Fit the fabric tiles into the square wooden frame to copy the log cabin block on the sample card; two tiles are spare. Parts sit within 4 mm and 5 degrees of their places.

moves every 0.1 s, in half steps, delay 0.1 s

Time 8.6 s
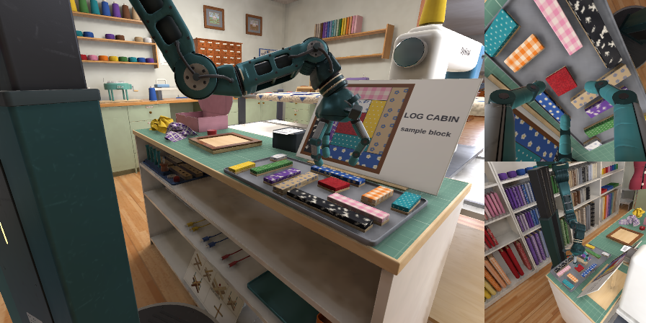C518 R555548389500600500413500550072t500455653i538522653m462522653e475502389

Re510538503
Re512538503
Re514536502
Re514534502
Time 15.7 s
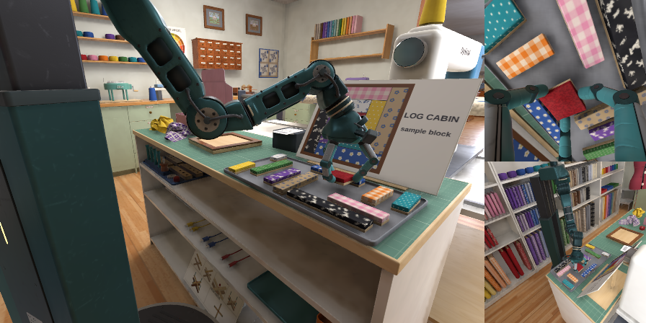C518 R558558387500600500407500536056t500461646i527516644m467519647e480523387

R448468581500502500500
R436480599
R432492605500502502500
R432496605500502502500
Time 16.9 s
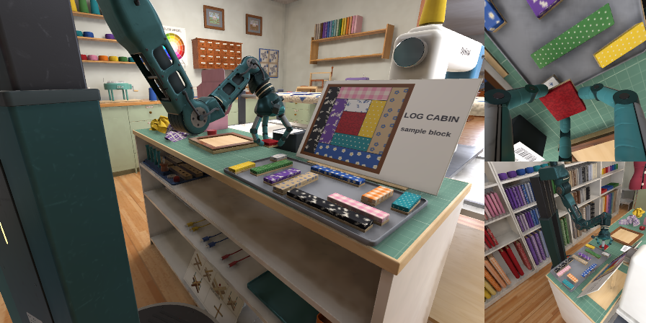C518 R520552448500600500408500540056t500461646i527516644m467519646e464525411

R432500605500502500500i500500501m508493498
R432500603m508493497
R432498605500502500500m508493497
R432500605i497498498m508493497
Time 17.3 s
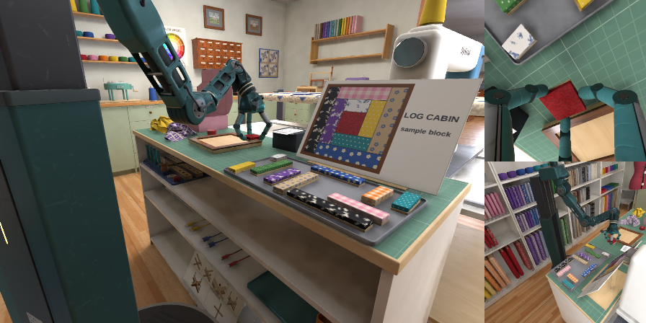C518 R506552470501600500409501542056t500461646i528516645m467519646e460521423

R434500605502502502500m508493497
R434500603502502502500i498499499m508493497
R434502603m508493497
R438506598500502500500m508493497
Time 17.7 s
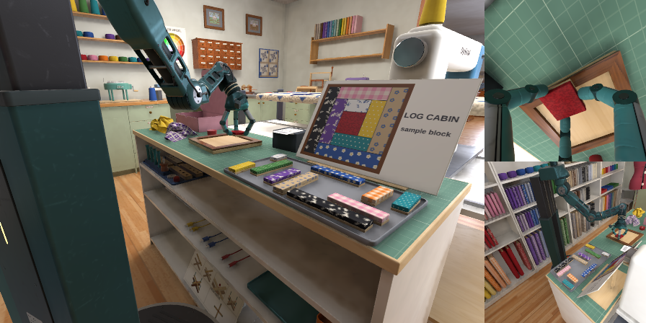C518 R492552492500600500410500543056t500461646i527516644m467519646e456512437

R444512587m508493497
R456516566m508493497
R471520542m508493497
R485520524502502502500t500507498m508493497
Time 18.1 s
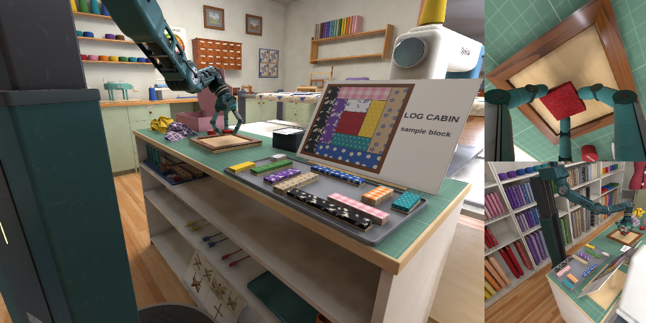C518 R482555509501600499410501544056t500461646i527516644m467519646e452498451

R494514513m508493497
R497508506502500500500m508493497
Rm508493497
Rm508493497
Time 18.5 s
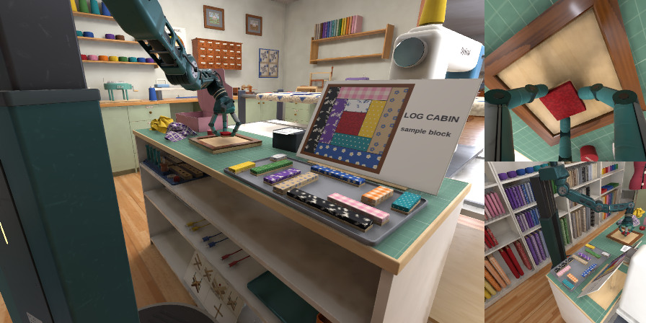C518 R480558511500600500411500545056t500461646i527516644m467519646e451494455

Rm508493497
Rm508493497
Ri498499499m508493497
Rm508493497
Rm508493498
Rm508493497
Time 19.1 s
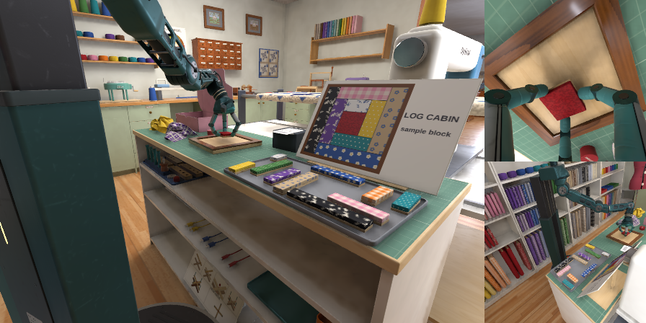C518 R480558511500600500410500545056t500461646i527516644m467519646e451494454

Rm508493497
Rm508493497
Rm508493497
R500502498m508493498
R500504498500498500500m508493498
R498506498m508493498
R496508499500498500500m508492497
